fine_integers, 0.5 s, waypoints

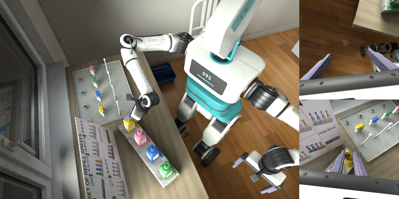R 485 -209 196, 27 -46 -84, -87 -49 -1, 27. L 300 410 253, 0 0 -100, 0 -100 0, 128. Base. Camera 743 298 1168, -36 -43 -83, -75 66 -2
48477,-20857,19623,23977,-14081,7045,2708,29994,41009,25336,31411,5,3,12800,0,0,0

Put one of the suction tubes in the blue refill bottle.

48477,-20857,20423,24047,-13966,6858,4408,29965,40909,25393,31407,-2,8,12800,-1,-1,5
